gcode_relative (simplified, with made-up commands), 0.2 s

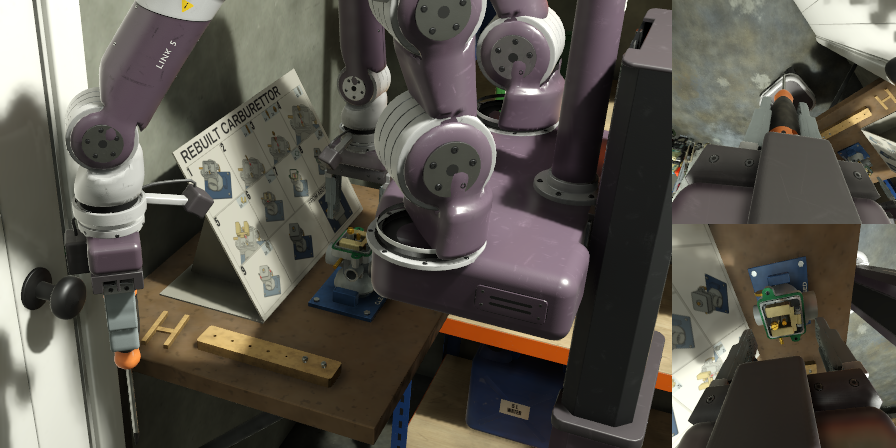R 282 -179 149, -1 -1 -100, -100 -1 1, 77. L 321 391 280, -1 0 -100, 61 -79 0, 32. Base. Camera -191 1050 852, 34 -81 -48, -92 -40 3

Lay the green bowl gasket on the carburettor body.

T1 G91 G1 X0.1 Y0.7 Z13.2
T2 G91 G1 X0.6 Y-0.4 Z13.6 A0.0 B0.0 C0.0 S23.1
